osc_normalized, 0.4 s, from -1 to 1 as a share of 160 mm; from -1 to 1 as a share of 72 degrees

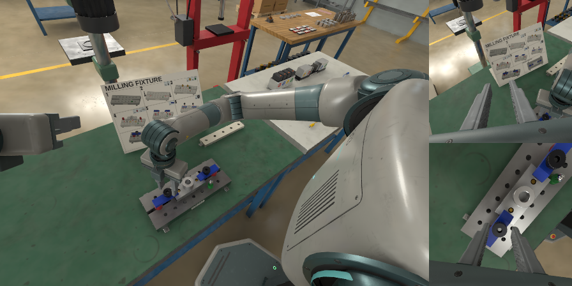R 479 29 978, 0 0 -100, -99 -16 0, 42. L 594 164 1316, 50 -61 -61, -77 -64 0, 35. Camera 220 255 1603, 29 -60 -75, -84 -54 10

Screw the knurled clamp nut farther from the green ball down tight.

[-0.050, -0.388, 0.366, 0.002, 0.000, 0.144, 0.07, 0.000, 0.000, 0.000, 0.000, 0.000, 0.000, 0.46]
